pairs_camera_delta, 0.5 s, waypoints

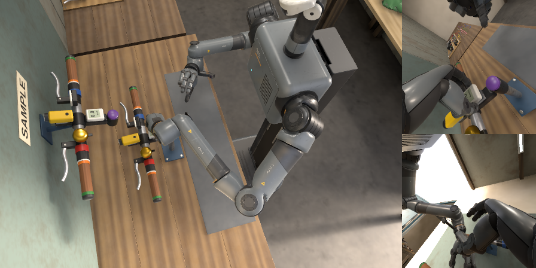R -57 -157 1216, -25 93 -26, -1 -27 -96, 70, tips 17 3 124, 28 90 125, 6 90 125, -13 40 66. L -184 -11 1238, -28 45 85, 26 88 -39, 34, tips 17 -19 123, 26 -70 125, 6 -70 125, -14 -43 56. Base. Camera 2210, 3 -41 -91

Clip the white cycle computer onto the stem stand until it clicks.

R: position x=+0 y=+0 z=+0 grip=+1 thumb thumb_x=+0 thumb_y=+0 thumb_z=+0 index index_x=+0 index_y=+0 index_z=+0 middle middle_x=+0 middle_y=+1 middle_z=+0 ring ring_x=+0 ring_y=+0 ring_z=-1 | L: position x=+1 y=+2 z=+13 rotation rx=+8.8 ry=+2.8 rz=-4.7 grip=-15 thumb thumb_x=+3 thumb_y=-26 thumb_z=-6 index index_x=-1 index_y=+13 index_z=-3 middle middle_x=+0 middle_y=+14 middle_z=-5 ring ring_x=+0 ring_y=+0 ring_z=+0 | base forward=+0 left=+0 turn_left=+0.0
